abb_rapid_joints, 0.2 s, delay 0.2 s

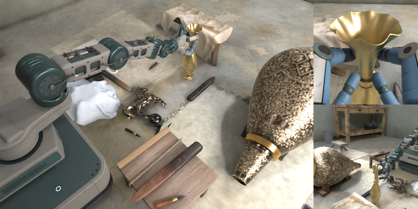R joints -10 7 94 27 -2 -12 134, 991 71 273, 94 7 -33, -18 -72 -67, 43, tips 0 -34 157, 36 0 157, 0 27 154, -27 0 154. Torso joints 21. Camera 143 -580 1008, 43 47 -77, 74 -68 0
MoveAbsJ [-9.7,7.2,94.5,26.5,-1.8,-11.8,134.2], vmax, fine, tool0;
g_MoveTo 42.5;
Set_thumb [0.0,-34.5,156.6];
Set_index [36.2,0.0,157.0];
Set_middle [0.0,27.0,154.4];
Set_ring [-27.2,0.0,154.0];
Set_torso [21.0];

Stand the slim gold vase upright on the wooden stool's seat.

MoveAbsJ [-11.7,10.0,90.5,32.6,-2.6,-13.9,133.7], vmax, fine, tool0;
g_MoveTo 41.4;
Set_thumb [0.0,-31.8,156.0];
Set_index [29.5,0.0,155.3];
Set_middle [0.0,29.2,154.2];
Set_ring [-30.7,0.0,154.9];
